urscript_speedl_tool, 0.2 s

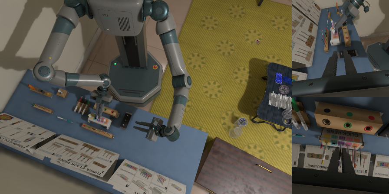R -364 1454 386, -25 70 -66, 94 0 -35, 9. L -106 1377 305, -76 57 30, 37 0 93, 20. Base. Camera 1552, -4 94 33, 100 4 0

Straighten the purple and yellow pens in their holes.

speedl(in_tool([0.000, 0.000, 0.000, 0.00, 0.00, 0.00]), a=5) # right
rq_move(207) # right
speedl(in_tool([0.000, 0.000, 0.000, 0.00, 0.00, 0.00]), a=5) # left
rq_move(215) # left
set_base([0.000, 0.000, 0.00])
